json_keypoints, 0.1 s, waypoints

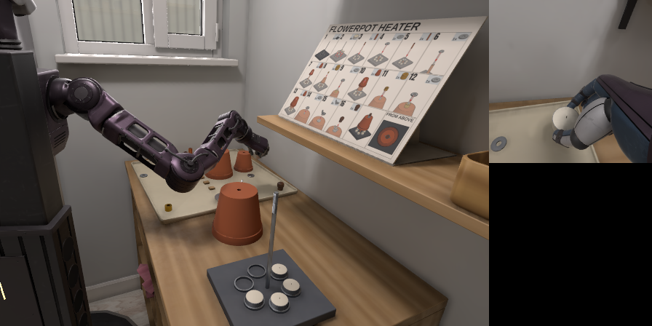R 282 -662 944, 54 -12 -84, -20 -98 1, 21, tips 13 16 105, 13 61 105, 5 38 53, -8 34 48, -18 34 44. Base. Camera -762 -467 1319, 92 -13 -37, -12 -99 5
{"arm": {"points": [217.5, -648.3, 1043.8, 286.0, -642.3, 943.4, 277.8, -682.2, 943.7], "thumb": [13.1, 15.9, 104.6], "index": [12.6, 61.0, 105.1], "middle": [5.4, 37.5, 52.9], "ring": [-8.1, 34.3, 47.9], "little": [-18.1, 33.8, 43.8]}, "base": [0.0, 0.0, 0.000]}

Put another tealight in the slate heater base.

{"arm": {"points": [140.2, -638.9, 1040.7, 205.9, -649.4, 940.0, 197.2, -673.5, 940.1], "thumb": [14.0, 28.9, 102.4], "index": [14.2, 48.3, 102.3], "middle": [5.4, 37.0, 53.5], "ring": [-8.2, 34.5, 47.7], "little": [-17.6, 33.3, 44.1]}, "base": [0.0, 0.0, -0.001]}
